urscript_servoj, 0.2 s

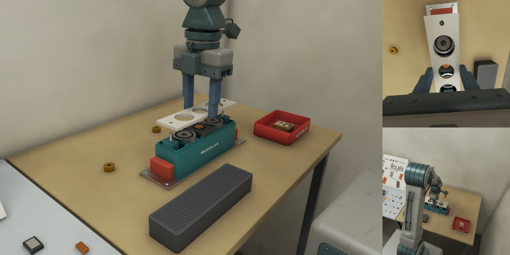R joints -5 24 6 120 -4 37 99, 479 75 915, 0 0 -100, -100 -10 0, 52. Torso joints 513. Camera 70 514 1138, 64 -65 -41, -70 -71 2
servoj([-0.0910, 0.4112, 0.1035, 2.0918, -0.0783, 0.6397, 1.7226])
rq_move(135)
set_torso([0.513])

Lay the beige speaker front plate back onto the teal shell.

servoj([-0.0949, 0.4355, 0.0990, 2.0953, -0.0818, 0.6118, 1.7254])
rq_move(156)
